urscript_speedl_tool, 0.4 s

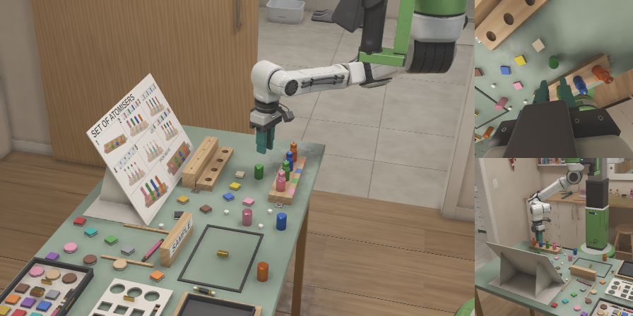R 96 888 1643, 0 100 0, 61 0 79, 24. Base. Camera 1804, 1 49 87, 100 -2 0

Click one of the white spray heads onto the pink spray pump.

speedl(in_tool([0.037, -0.209, 0.034, 0.01, -0.01, 0.66]), a=5)
rq_move(189)
set_base([0.000, 0.000, 0.000])
